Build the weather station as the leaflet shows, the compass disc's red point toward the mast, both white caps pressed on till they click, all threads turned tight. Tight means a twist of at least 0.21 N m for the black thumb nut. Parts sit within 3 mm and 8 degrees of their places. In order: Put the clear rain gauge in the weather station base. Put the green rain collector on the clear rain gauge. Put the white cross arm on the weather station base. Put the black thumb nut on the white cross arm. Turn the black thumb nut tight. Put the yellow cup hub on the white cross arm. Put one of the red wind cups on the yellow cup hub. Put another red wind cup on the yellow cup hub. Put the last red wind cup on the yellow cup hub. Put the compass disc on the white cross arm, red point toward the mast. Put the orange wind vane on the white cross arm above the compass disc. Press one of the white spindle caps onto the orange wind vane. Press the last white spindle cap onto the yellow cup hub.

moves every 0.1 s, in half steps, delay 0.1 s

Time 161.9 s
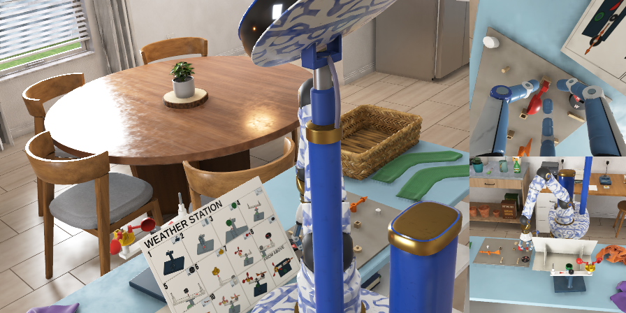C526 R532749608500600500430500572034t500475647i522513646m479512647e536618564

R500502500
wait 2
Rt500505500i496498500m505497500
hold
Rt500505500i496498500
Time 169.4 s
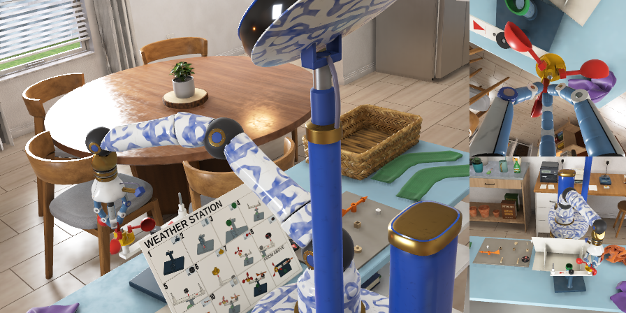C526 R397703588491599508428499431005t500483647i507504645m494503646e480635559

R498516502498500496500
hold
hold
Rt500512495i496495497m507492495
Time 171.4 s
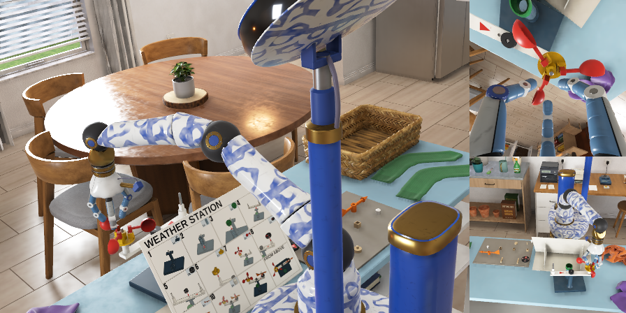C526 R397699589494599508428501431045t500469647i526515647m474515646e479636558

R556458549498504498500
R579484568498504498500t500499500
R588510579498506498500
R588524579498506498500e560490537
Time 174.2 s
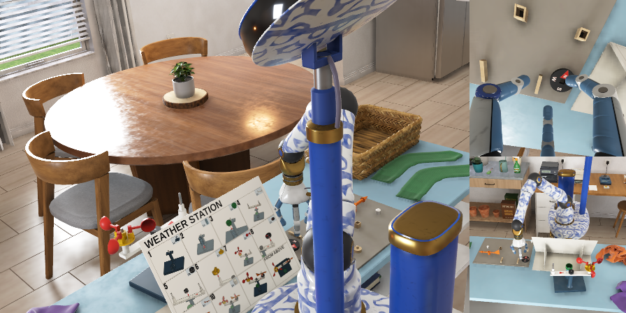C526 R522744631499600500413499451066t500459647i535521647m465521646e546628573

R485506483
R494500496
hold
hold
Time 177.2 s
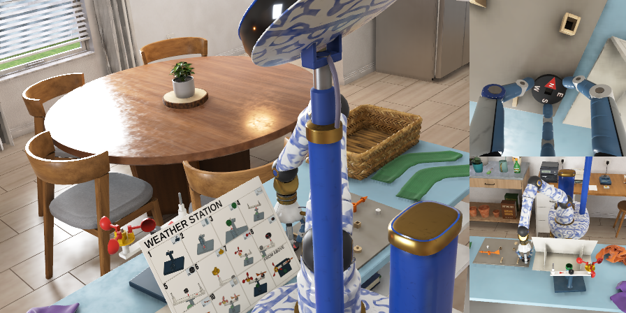C526 R516755625498600500412499452054t500467646i531518646m470518646e543632577

R500470500500502500500e509486486
R506442508500514500500
R509418517500526500500
R503398528500534500500
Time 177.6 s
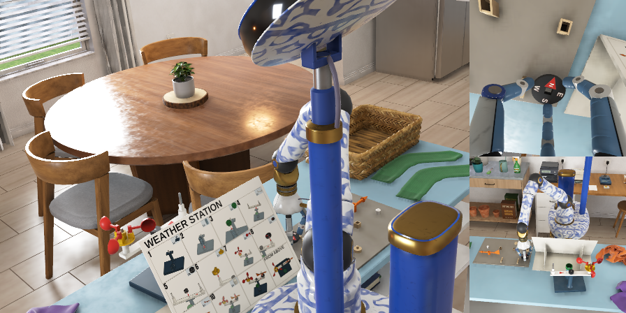C526 R517746626499600501409499458054t500467646i531518647m469517646e544628574

R494388538500540500500
R475394549498542500500
R453406560498542500500
R430424568500542500500
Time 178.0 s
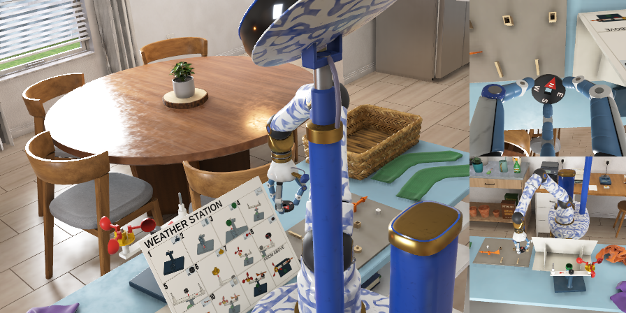C526 R513723635499600501401499487054t500467646i531518647m469517646e541621568

R414444570500540500500i494495498m507497498
R399460563500540500500
R389468552500542500500
R382468530502542500500
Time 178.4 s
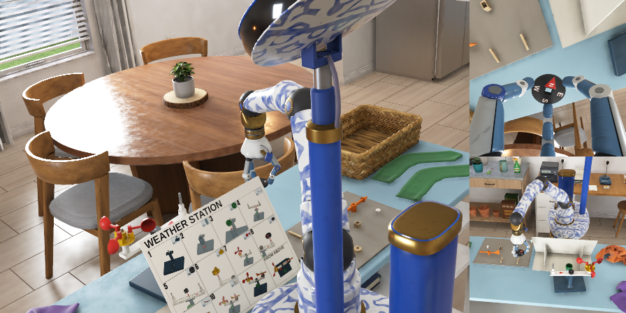C526 R494711649499600500402499518053t500467646i531518647m470518646e529628575

R379470508502542500500
R381470482502542500500
R384470462502542500500
R391472444500540502500
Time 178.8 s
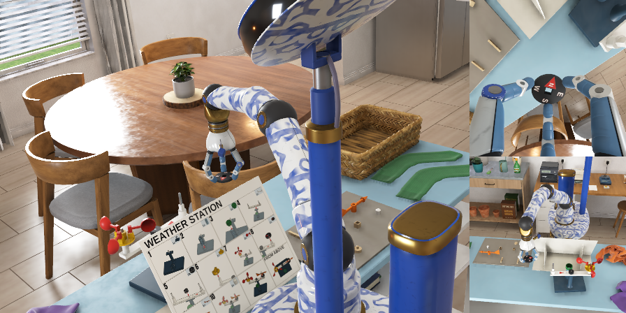C526 R468705648499600500413499549053t500467646i531518647m470518646e512635579

R397474435500540502500
R405480433500538500500
R413484437500536500500e463494474
R432496454500528502500
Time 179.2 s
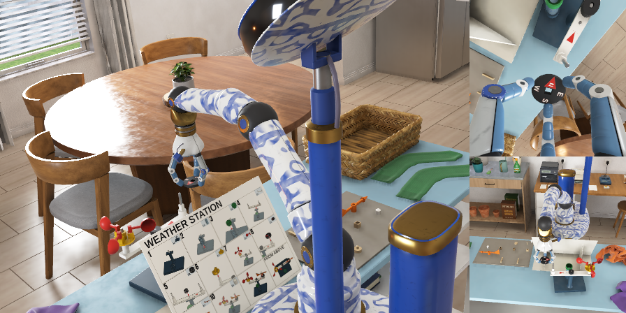C526 R446700634499600500431499572053t500467646i531518647m470518646e501633572

R457506472500518502500
R481506487i493497498
R496502496500502500500
hold
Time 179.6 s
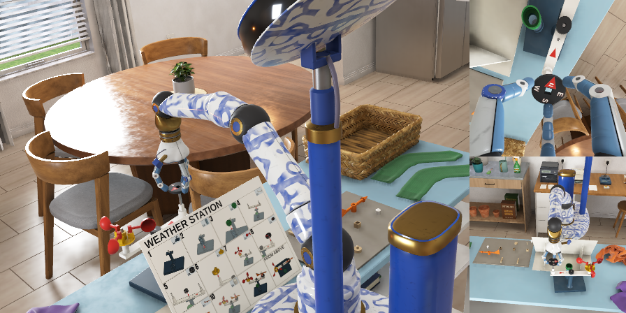C526 R438700628499600501440499580053t500467646i531518647m470518646e496633570

hold
R500508500500502502500
R502516498502502502500
R502520498
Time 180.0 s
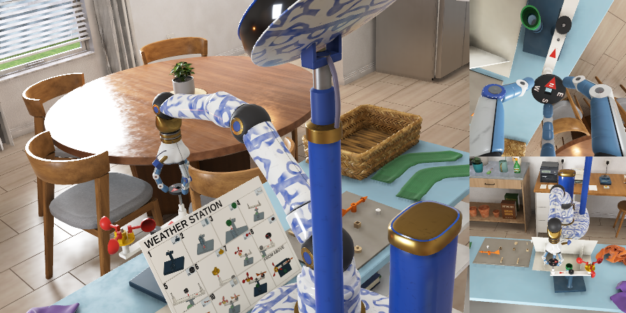C526 R438701628498600501441498580053t500467646i531518647m470518646e496633569

R502522500
R500528502
R500532502
R500532500
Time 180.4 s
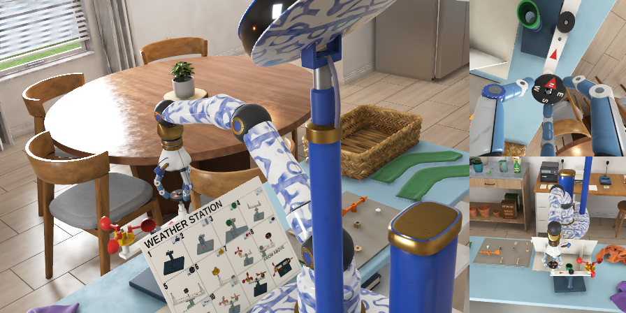C526 R438707628498600501441498580053t500467646i531518647m470518646e497633570

R500528500
R502518500
R502510500
R500508500
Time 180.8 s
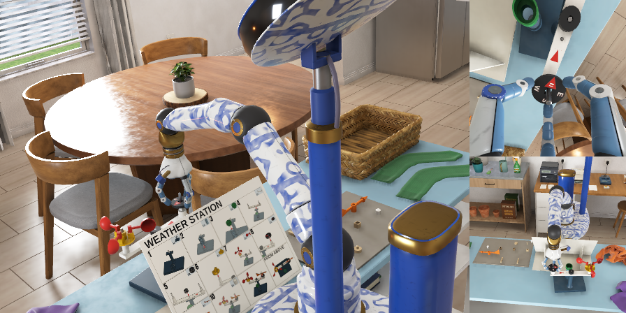C526 R439713628498600501441498580053t500467646i531518647m470518646e496634571

R500508498
hold
hold
hold
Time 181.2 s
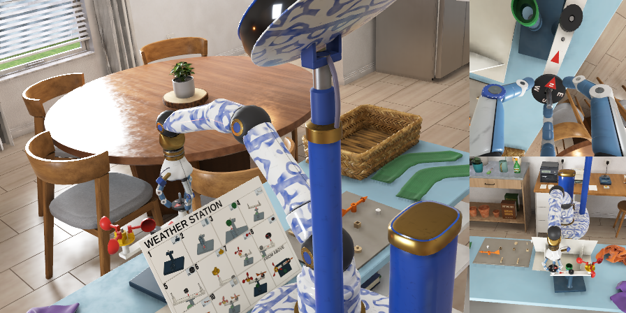C526 R439714628498600501441498580053t500467646i531518646m470518646e496634571

R500510500
R500518500t500505499i493496498m506496498
R500518500
R500514500
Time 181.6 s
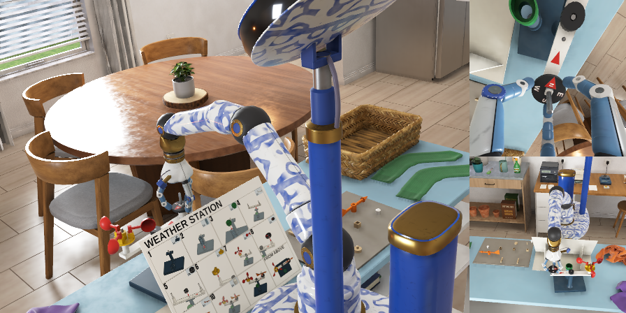C526 R439716628498600501440498580053t500467646i531518646m470518646e496634571

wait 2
R500500500
hold
Rt500504499i495497499m504497499
Rt500501500i498499500m502499500
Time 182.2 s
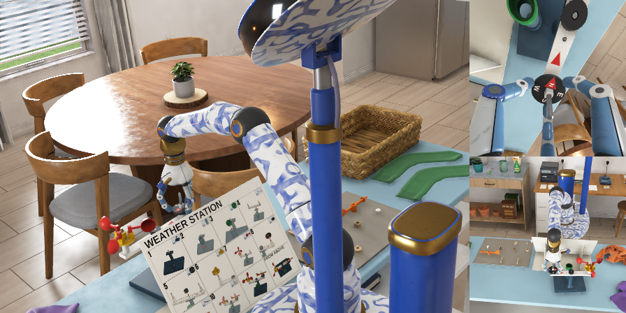C526 R439718628498600501440498580054t500466646i531518646m470517646e496635571

Rt500499500i501500500m499500500
Rt500499500i501501500m499501500
Rt500498500i502501500m498501500
Rt500497500i502501500m498501500
Rt500496500i503502500m497502500
Rt500496500i502501500
hold
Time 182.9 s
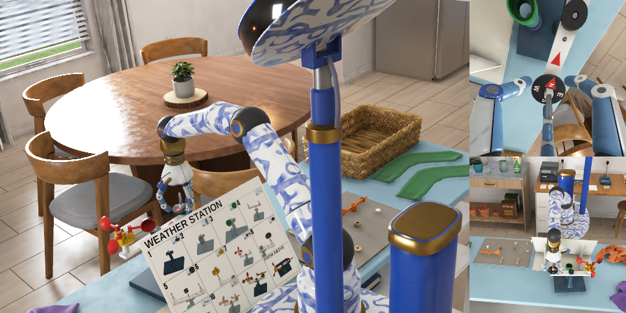C526 R439718628498600501441498580062t500462647i534520647m466519646e496635571

hold
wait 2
R500486500t500498500i502501500m498501500
R500472500
R500456500
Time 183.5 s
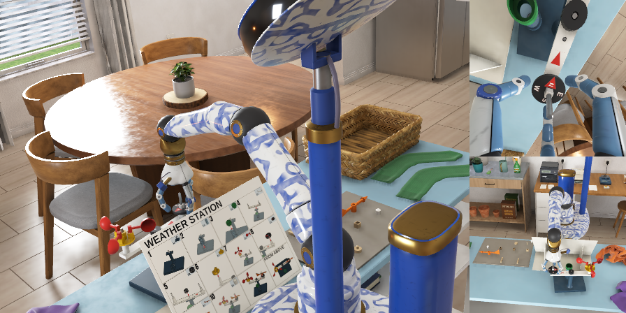C526 R439718628498600501441498580064t500460647i535520647m465520646e496635571

R504444502
R520434509498498500500
R541436520
R572460540500498500500
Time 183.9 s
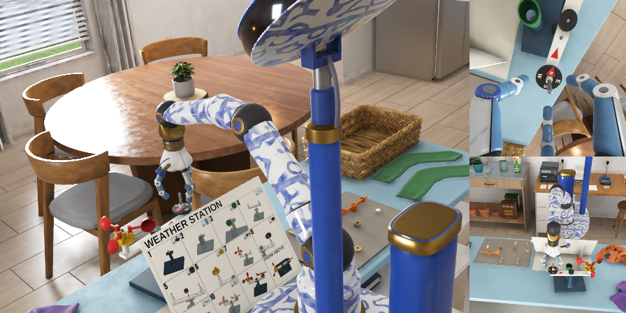C526 R440705629498600501440498580068t500458647i536521647m464521646e498632570

R597490553500498500500
R609516560498496500500
R609532560
R605538558500498498500
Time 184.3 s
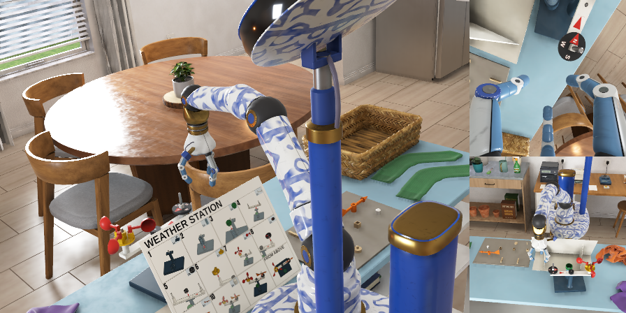C526 R460701640497600501438498579068t500458647i536521647m464521646e507630573

R605540556500498498500
R609542554500498498500
R610542550500496500500e555524529
R610540544
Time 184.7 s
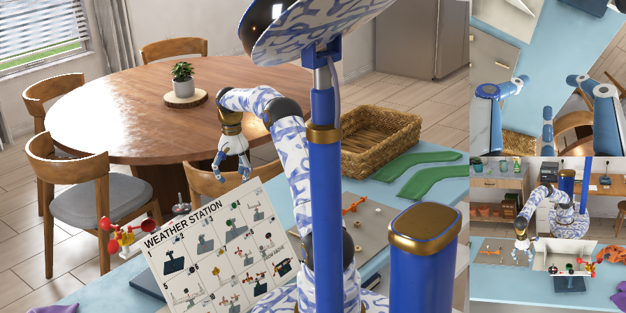C526 R483711653498600500437499578068t500458647i536521647m464521646e517634579

R614542538500498500500
R614542532500498498500
R617542528502498498500
R617542520500496500500
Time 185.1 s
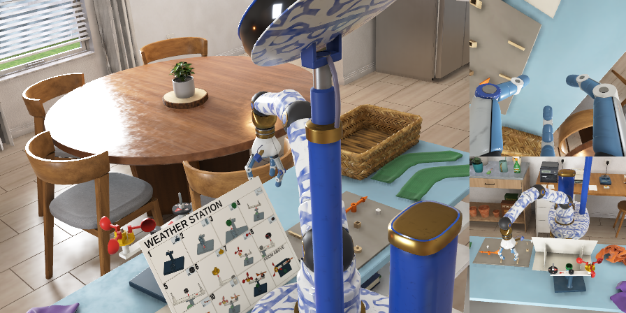C526 R508720662498600500435499576068t500458647i536521647m464521646e529640584

R619540516
R619540514500498498500
R618542510
R618542508502498498500
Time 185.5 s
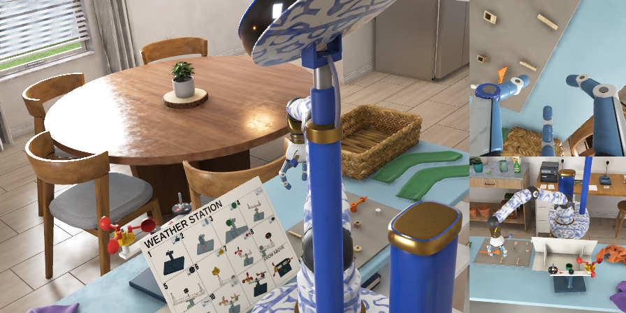C526 R534729666498600499433499575068t500458647i536521647m464521646e541646587

R618542508500496500500
R612544508500496500500
R600546509
R572540506500498498500
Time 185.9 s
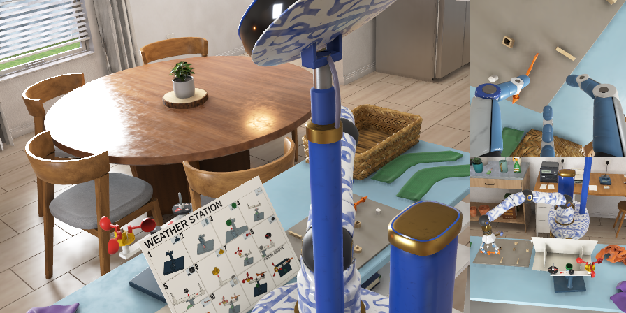C526 R560739668498600499432499573068t500458647i536521647m464521646e552657590

R542530504
R520516503
hold
hold
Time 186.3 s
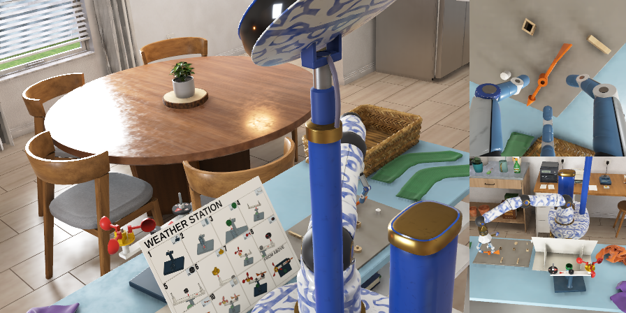C526 R571745669498600499431500573068t500458647i536521647m464521646e557667591

hold
hold
hold
R498498500
hold
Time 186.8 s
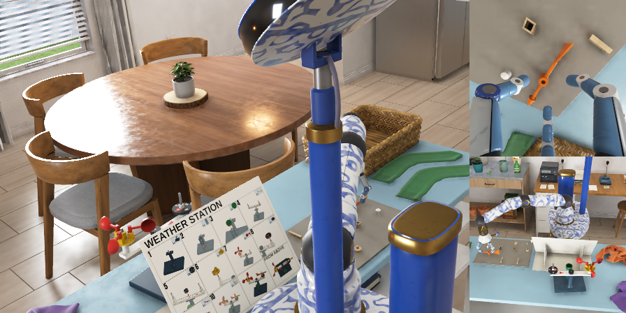C526 R571745669499600499431500573068t500458647i536521647m464521646e557666591

hold
hold
R500516500502500500500t500506500i495497500m505497500
R500530498t500511500i491494500m509495500
R502532498502502498500t500504499i495497499m504498499
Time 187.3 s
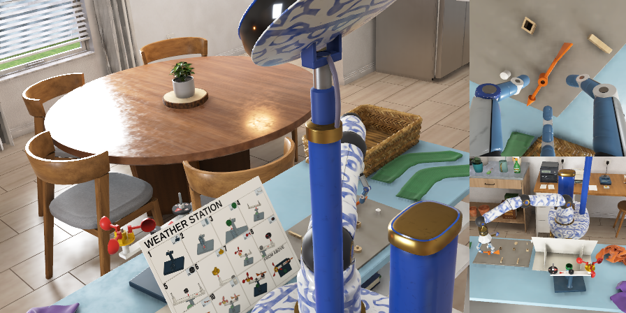C526 R571747669499600500431499573066t500459647i536521647m464521646e557666591

R502528500t500501500i499500500m501500500
R500522500t500503500i497499500m503498500
R500514502t500505499i495497499m505497499
R500508500t500510498i488493497m511493497
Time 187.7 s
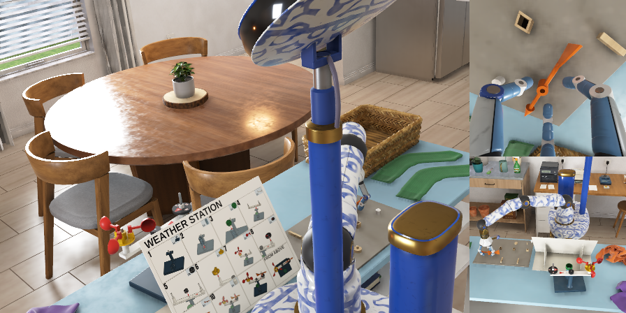C526 R571753669499600501432499573055t500465646i531518646m469518646e557668591

Rt500501500i498499500m502499500
Rt500503500i497498500m503498500
Rt500497501i504502502m497502502
Rt500501501i500500501m500500501
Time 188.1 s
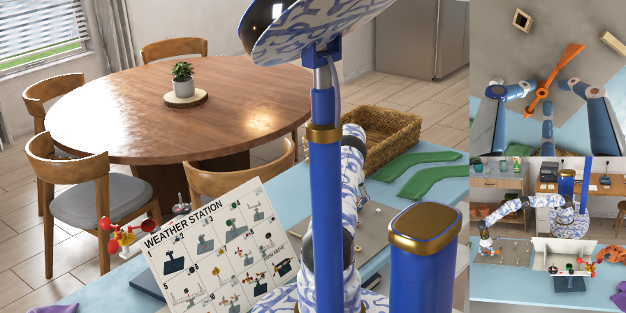C526 R571754669499600501432499573042t500471646i525514646m475514646e557669592

Rt500503501i498499501m502499501
Ri496498500
Rt500505500i496498500m504498500
Rt500505500i496497500m504498500
Rt500501500i496498500m504498500
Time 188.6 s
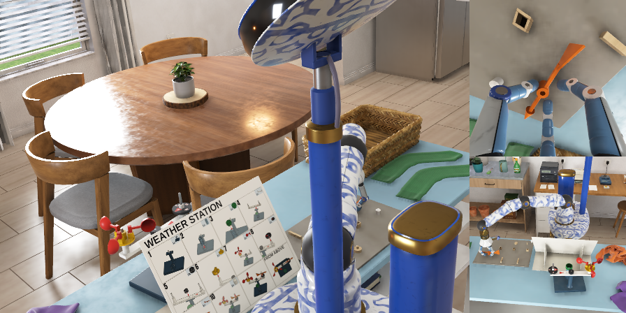C526 R571754669499600501432499573034t500475647i521513646m478513646e557669592

Ri496498500m504498500
Ri496498500m504498500
Ri496497500m504498500
Ri496497500m504498500
